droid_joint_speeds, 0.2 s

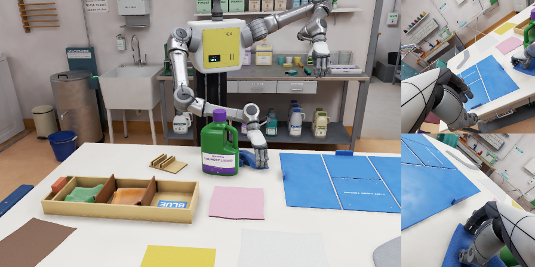R joints 47 17 -69 77 10 -71 83, 700 -13 19, 5 -1 -100, 99 -12 5, 42, tips 14 22 134, 25 80 135, 6 80 136, -11 80 131. L joints 114 99 -123 137 63 -41 57, 545 344 362, 0 0 -100, -97 26 0, 31, tips 15 -27 134, 25 -74 135, 7 -74 135, -11 -74 131. Torso joints 892. Base. Camera 1919 -615 746, -89 24 -40, 27 96 -4

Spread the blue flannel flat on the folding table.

[0.00, -0.01, 0.00, -0.02, 0.00, 0.02, 0.00, 0.60, 0.000, 0.000, 0.000, 0.000, 0.000, 0.000, 0.000, 0.000, 0.000, 0.000, 0.000, 0.000, 0.00, -0.01, 0.00, -0.01, 0.01, 0.01, 0.00, 0.71, 0.000, 0.000, 0.000, 0.000, 0.000, 0.000, 0.000, 0.000, 0.000, 0.000, 0.000, 0.000, -0.001, 0.000, 0.000, 0.00]
